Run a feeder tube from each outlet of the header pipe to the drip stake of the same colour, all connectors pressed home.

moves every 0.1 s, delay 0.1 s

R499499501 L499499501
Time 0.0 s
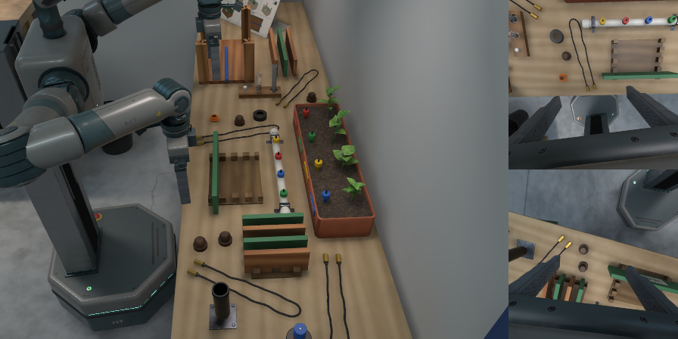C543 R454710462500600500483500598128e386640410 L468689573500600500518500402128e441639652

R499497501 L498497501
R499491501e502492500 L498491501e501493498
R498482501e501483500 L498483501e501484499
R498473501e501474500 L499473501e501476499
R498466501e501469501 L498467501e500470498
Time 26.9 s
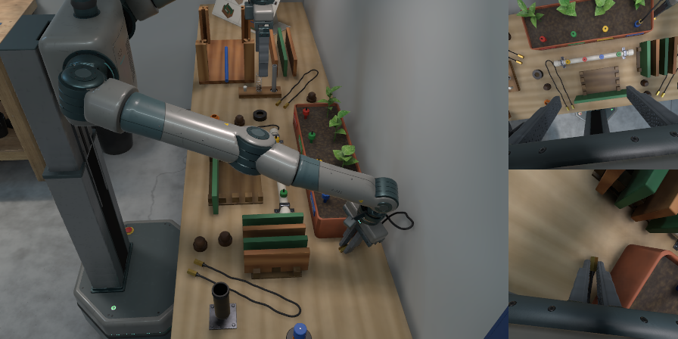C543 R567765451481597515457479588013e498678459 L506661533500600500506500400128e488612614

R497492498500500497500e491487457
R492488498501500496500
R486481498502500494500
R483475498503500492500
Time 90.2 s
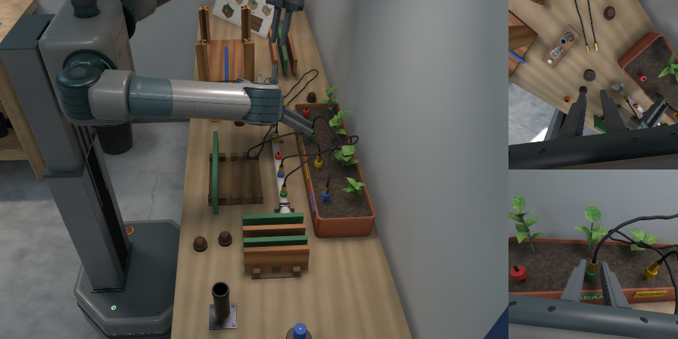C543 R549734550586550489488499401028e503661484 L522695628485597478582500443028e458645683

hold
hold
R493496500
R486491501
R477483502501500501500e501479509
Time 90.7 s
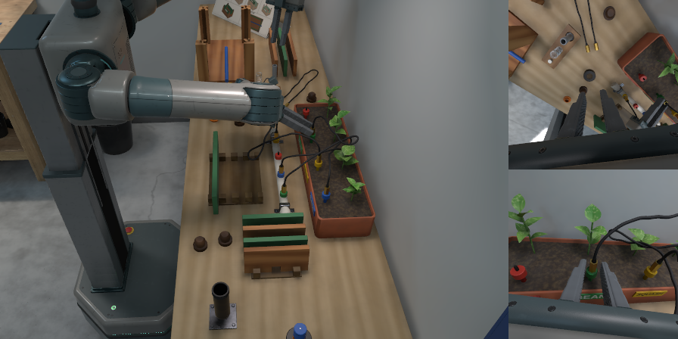C543 R549734550586550489488499401028e503662484 L522695628485597478582500443028e458645683

R471476502501500502500e501471511
R467465501501501504500e501461509 Le502501498
R467456499500503507500e499451508
R470446496501504511500e497443500
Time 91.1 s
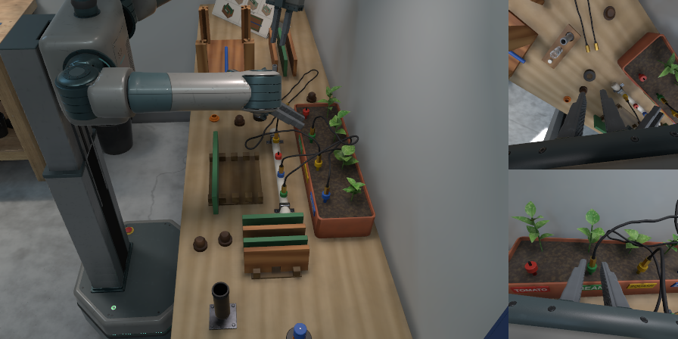C543 R539725551584553489487500401028e503650486 L522695628485596478582500443028e458645683

R474440493501505513500e496443490
R475442487502507515500e495450479
R476447479503508516500e494460471 L499500498
R475458468504509516500e493468463 L501505499499501500500
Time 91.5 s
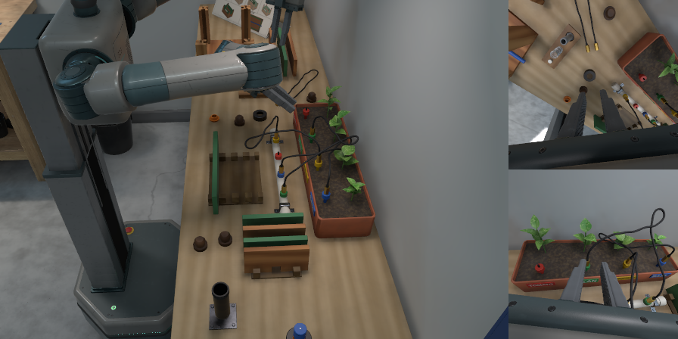C543 R532709549576563485482499402028e502636484 L522695628485596478582500443028e458645683

R474468457504510516500 L504512500498501501500
R473481445504511516500 L508524502496502503500
R472489436504512515500 L511535503494502504500
R471495431505512515500 L513546504493503506500
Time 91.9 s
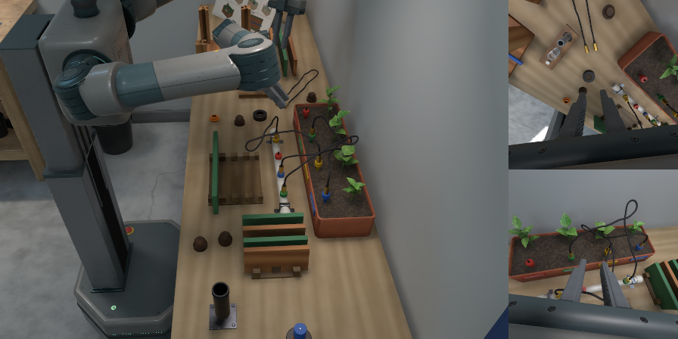C543 R523699536562576481472499404028e500627471 L523700629483596476581500441028e459647682

R470497429506512515500e482501427 L513554504492504506500
R470498429506513515500e477500425 L513559504492504506500
R470498429506513515500 L512561504492505506500
R469498430507513514500 L511561504492504506500
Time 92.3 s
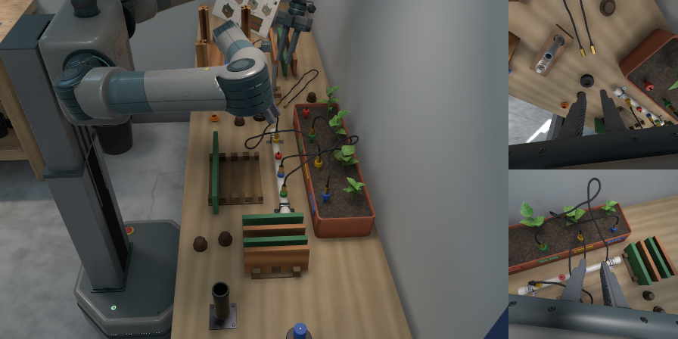C543 R515698514546586479460500409028e495627448 L528717630475591468579500438028e463656678

R469497430508513514500 L510561504492504506500
R470497430508513514500 L509560503493504506500
R470497431508513514500e449511426 L508559502494504505500
R472497436508512512500 L506554501495503504500
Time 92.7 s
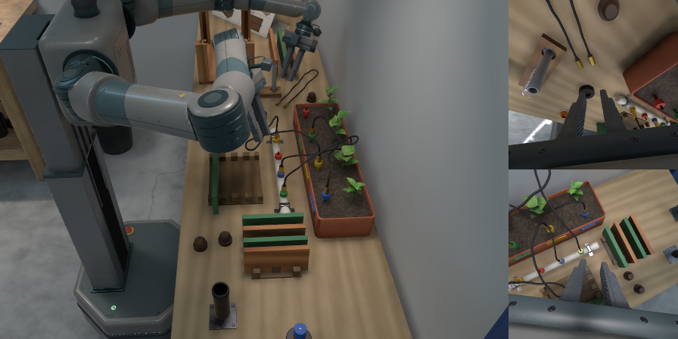C543 R505697492529594482447500415028e483629422 L532737632466586461575500434028e469667670

R474497443508511511500 L504548501497502503500
R479497454506508509500 L501537501
R484497466505506507500 L500527501
R490498479 L499516501500500500500
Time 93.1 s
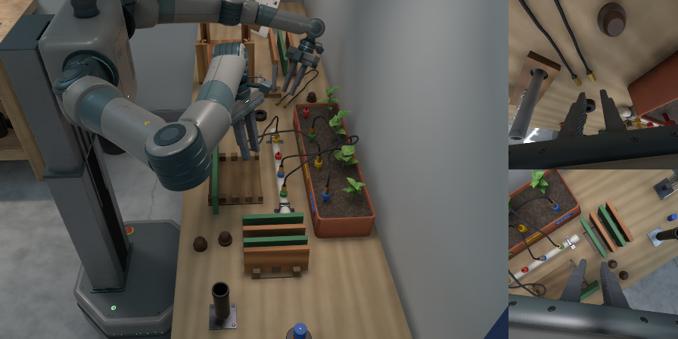C543 R498696474516598488438500422028e466633402 L533752632462583459574500433028e475677660

R494499490501502502500
hold
hold
hold
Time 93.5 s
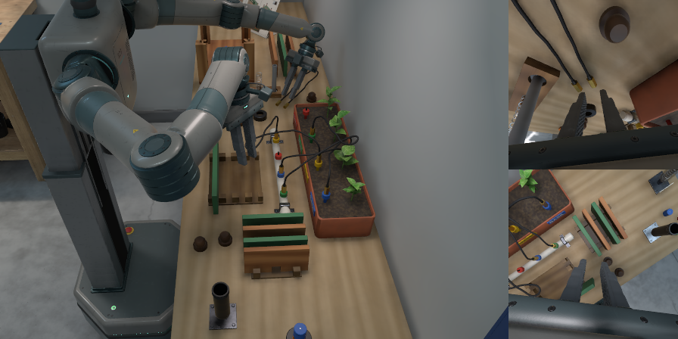C543 R496696470513599489436500423028e460634397 L533755632462583458574500433028e476679658

hold
hold
hold
R499499502 L498498499
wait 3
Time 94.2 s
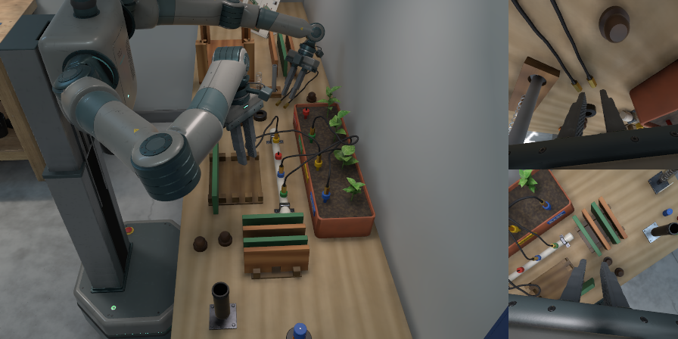C543 R496696470513598489436500423028e461634397 L533755632462583459574500433028e476679658

hold
L498504499
L498509499
L497516499
L497519500
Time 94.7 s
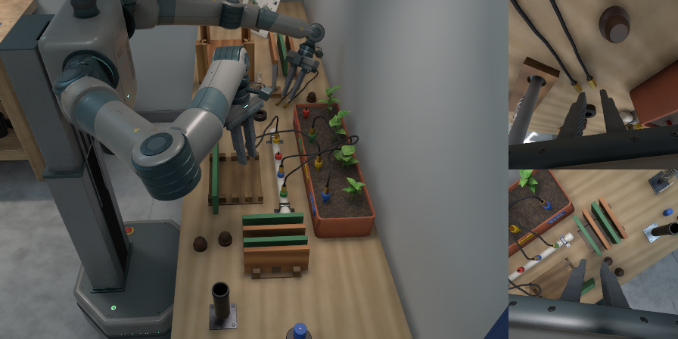C543 R496696470513598489436500423028e461634397 L533756632462583458574500433028e476679657

L497520499
L498517499
R498499500 L498514499
L498510500
